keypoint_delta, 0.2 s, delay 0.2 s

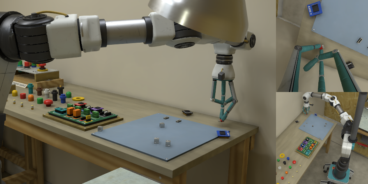R 316 387 1322, 0 100 0, -67 0 74, 34, tips 0 -11 199, -38 -22 122, -15 6 201. Base. Camera 418, 0 22 98, 100 -2 0

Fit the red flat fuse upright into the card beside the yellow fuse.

R467498513501499533497499467t500506498i500500500m507493497 B500500500
